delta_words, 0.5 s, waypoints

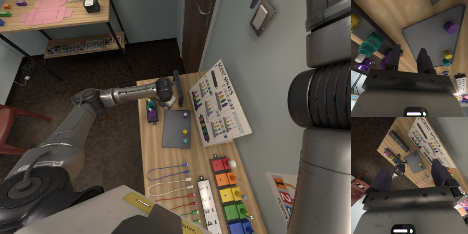R 153 158 402, 0 97 24, 91 10 -40, 94. L -52 632 322, 0 100 1, 82 1 -57, 41. Base. Head 24 69. Camera 749, 0 93 36, 100 0 0

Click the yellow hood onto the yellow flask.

R right 0 L right 108 down 43 near 137 tipaway 0 B500500500
